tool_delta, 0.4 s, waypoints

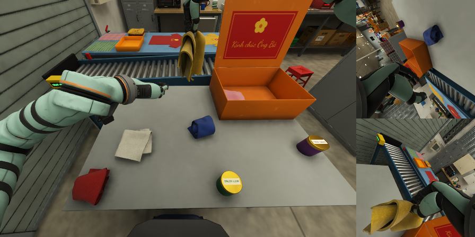R 39 118 438, 0 100 0, -42 0 91, 0, tips 8 33 104, 18 43 106, 4 48 107. L -80 230 327, -8 38 92, -99 -15 -2, 29, tips 12 -18 104, 17 -60 105, 4 -60 105. Base. Head 0 36. Camera 475, 0 77 64, 100 0 0

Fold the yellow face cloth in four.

R499500500500500500501t510537477i497474484m501484491 L500499500500500500501t500500500i500500500m500500500 B498567498
